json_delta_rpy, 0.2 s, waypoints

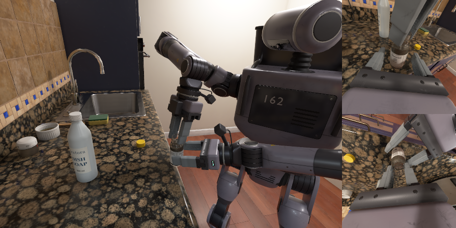R 419 -267 151, 23 -8 -97, 35 94 0, 32. L 415 -257 95, 26 -94 -21, -97 -26 -1, 74. Camera 825 -37 425, -78 -49 -39, -54 84 3

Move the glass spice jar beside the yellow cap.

{"right": {"position": {"x": 0.0, "y": 0.2, "z": 0.5}, "grip": 0.23}, "left": {"position": {"x": 4.2, "y": -12.2, "z": -1.0}, "rotation": {"roll": 0.0, "pitch": -0.1, "yaw": 0.1}}}
